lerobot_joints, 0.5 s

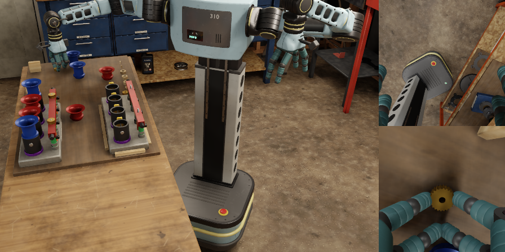R joints 103 127 -107 83 -97 82 -101, 136 -695 880, 0 0 -100, -52 -85 0, 18, tips 18 -16 130, 19 17 130, -19 5 126, -19 -6 126. L joints 131 82 -101 117 -70 114 9, 355 352 1133, 0 0 -100, 87 -50 0, 112, tips 19 66 131, 19 -66 131, -19 -66 131, -19 66 131. Torso joints 695. Base. Camera 1593 489 1702, -79 -30 -54, -36 93 1
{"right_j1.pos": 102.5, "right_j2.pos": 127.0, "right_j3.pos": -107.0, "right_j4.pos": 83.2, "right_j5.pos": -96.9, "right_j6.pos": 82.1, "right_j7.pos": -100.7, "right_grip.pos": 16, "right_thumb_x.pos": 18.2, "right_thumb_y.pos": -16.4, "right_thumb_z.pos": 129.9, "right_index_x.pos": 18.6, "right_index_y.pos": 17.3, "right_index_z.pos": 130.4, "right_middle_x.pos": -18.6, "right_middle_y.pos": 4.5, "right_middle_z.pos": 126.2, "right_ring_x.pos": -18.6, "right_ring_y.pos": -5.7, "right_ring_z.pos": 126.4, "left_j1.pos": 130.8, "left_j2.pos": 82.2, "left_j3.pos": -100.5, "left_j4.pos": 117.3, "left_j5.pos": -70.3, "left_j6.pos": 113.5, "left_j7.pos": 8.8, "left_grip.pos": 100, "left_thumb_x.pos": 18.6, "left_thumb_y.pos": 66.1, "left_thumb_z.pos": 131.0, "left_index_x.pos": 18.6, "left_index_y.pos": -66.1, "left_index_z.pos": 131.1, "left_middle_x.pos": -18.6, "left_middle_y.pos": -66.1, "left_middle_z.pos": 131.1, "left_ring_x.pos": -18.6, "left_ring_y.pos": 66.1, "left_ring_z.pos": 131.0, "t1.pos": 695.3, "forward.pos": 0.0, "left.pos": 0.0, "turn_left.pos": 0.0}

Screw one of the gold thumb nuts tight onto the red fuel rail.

{"right_j1.pos": 99.6, "right_j2.pos": 128.0, "right_j3.pos": -94.3, "right_j4.pos": 88.5, "right_j5.pos": -96.1, "right_j6.pos": 93.1, "right_j7.pos": -100.7, "right_grip.pos": 2, "right_thumb_x.pos": 18.3, "right_thumb_y.pos": 5.3, "right_thumb_z.pos": 119.5, "right_index_x.pos": 18.6, "right_index_y.pos": -16.1, "right_index_z.pos": 111.7, "right_middle_x.pos": -18.6, "right_middle_y.pos": -15.4, "right_middle_z.pos": 113.2, "right_ring_x.pos": -18.6, "right_ring_y.pos": 14.4, "right_ring_z.pos": 114.1, "left_j1.pos": 130.9, "left_j2.pos": 82.1, "left_j3.pos": -100.5, "left_j4.pos": 117.2, "left_j5.pos": -70.3, "left_j6.pos": 113.6, "left_j7.pos": 8.9, "left_grip.pos": 100, "left_thumb_x.pos": 18.6, "left_thumb_y.pos": 66.1, "left_thumb_z.pos": 131.0, "left_index_x.pos": 18.6, "left_index_y.pos": -66.1, "left_index_z.pos": 131.1, "left_middle_x.pos": -18.6, "left_middle_y.pos": -66.1, "left_middle_z.pos": 131.0, "left_ring_x.pos": -18.6, "left_ring_y.pos": 66.1, "left_ring_z.pos": 131.0, "t1.pos": 694.9, "forward.pos": 0.1, "left.pos": 0.3, "turn_left.pos": 0.0}
